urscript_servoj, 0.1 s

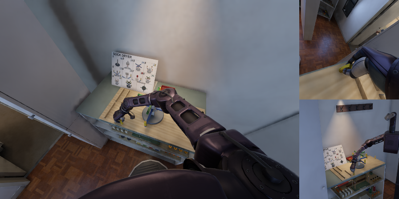R joints 66 1 -115 54 126 -32 -68, 456 128 50, 0 0 -100, -13 99 0, 2, tips 13 27 104, 13 48 105, 5 37 61, -8 34 54, -18 33 49. Torso joints 899. Base. Camera 124 -15 711, 59 -12 -80, -20 -98 0
servoj([1.1568, 0.0165, -2.0042, 0.9451, 2.1922, -0.5640, -1.1923])
rq_move(248)
set_thumb([0.013, 0.027, 0.104])
set_index([0.013, 0.048, 0.105])
set_middle([0.005, 0.037, 0.061])
set_ring([-0.008, 0.034, 0.054])
set_little([-0.018, 0.033, 0.049])
set_torso([0.899])
set_base([0.000, 0.000, 0.0000])

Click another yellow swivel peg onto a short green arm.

rq_move(255)
set_thumb([0.014, 0.039, 0.100])
set_index([0.015, 0.038, 0.101])
set_middle([0.005, 0.037, 0.058])
set_ring([-0.008, 0.034, 0.052])
set_little([-0.017, 0.033, 0.047])
set_base([0.000, 0.000, 0.0003])
